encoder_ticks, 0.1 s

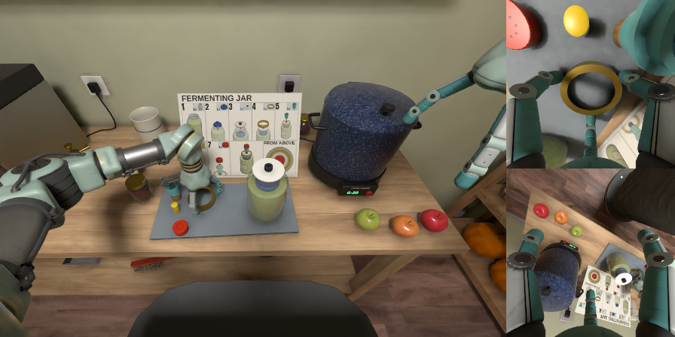R joints 126 61 -88 115 -117 146 91, 356 -319 407, 0 0 -100, 0 100 0, 142, tips 0 -82 147, 71 41 147, -71 41 147. L joints 72 31 -86 88 -137 100 78, 532 167 28, 0 0 -100, 61 79 0, 90, tips 0 54 147, 46 -27 147, -45 -26 147. Torso joints 462. Base. Camera 106 -2 618, 69 0 -73, -1 -100 0
3483,2746,1045,3354,713,3712,3086,142,0,-82,147,71,41,147,-71,41,147,2865,2406,1064,3045,494,3188,2938,90,0,54,147,46,-27,147,-45,-26,147,462,0,0,2048

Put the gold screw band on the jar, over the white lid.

3483,2746,1045,3354,713,3712,3086,142,0,-82,147,71,41,147,-71,41,147,2865,2406,1064,3046,494,3188,2938,73,0,48,147,36,-21,146,-35,-20,146,462,0,0,2048
